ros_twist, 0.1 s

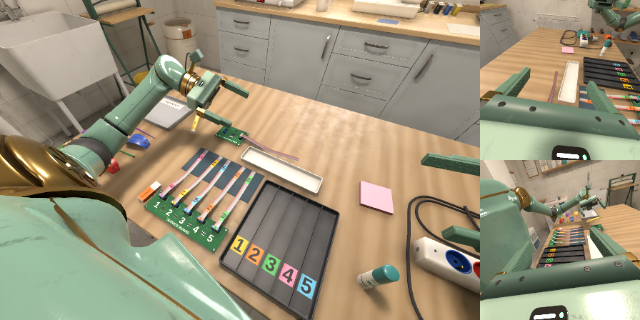R 452 -69 1035, -35 94 -7, 94 35 0, 110. L 501 353 950, 34 -89 -29, -94 -30 -17, 110. Camera 172 51 1260, 48 42 -77, 66 -75 0

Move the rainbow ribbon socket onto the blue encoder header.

right_twist: {linear: {x: 0.001, y: 0.000, z: 0.000}, angular: {x: 0.00, y: 0.00, z: 0.00}}
right_gripper: {position: 0.110}
left_twist: {linear: {x: 0.040, y: 0.086, z: -0.063}, angular: {x: 0.74, y: 0.31, z: -0.23}}
left_gripper: {position: 0.110}
